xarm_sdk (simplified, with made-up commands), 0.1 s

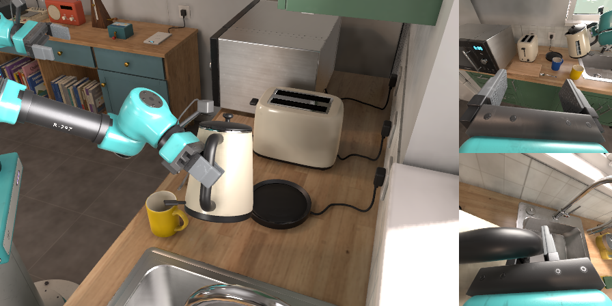R 698 -573 288, 55 -68 -48, -46 -73 51, 23. L 416 45 370, 88 -44 -16, -46 -86 -20, 94. Camera 552 -1151 787, 24 77 -60, 95 -31 -1
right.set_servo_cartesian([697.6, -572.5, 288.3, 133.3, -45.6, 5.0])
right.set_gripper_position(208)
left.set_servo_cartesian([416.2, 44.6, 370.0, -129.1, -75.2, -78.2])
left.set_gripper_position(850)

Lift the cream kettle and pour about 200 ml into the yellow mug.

right.set_servo_cartesian([652.5, -577.6, 295.9, 127.2, -41.5, 11.2])
right.set_gripper_position(0)
left.set_servo_cartesian([416.0, 44.8, 370.0, -129.0, -75.2, -78.2])
